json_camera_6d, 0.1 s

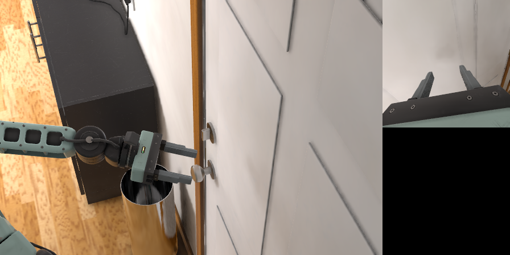R -5 86 1377, 98 21 1, -15 76 -63, 63. Camera 2373, -2 -66 -75
{"arm": {"position": [-0.005, 0.086, 1.377], "rotation": [0.142, -0.619, -0.773, -0.155, 0.757, -0.635], "gripper": 0.063}}

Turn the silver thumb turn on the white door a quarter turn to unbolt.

{"arm": {"position": [-0.011, 0.078, 1.438], "rotation": [0.119, -0.633, -0.765, -0.059, 0.765, -0.642], "gripper": 0.057}}
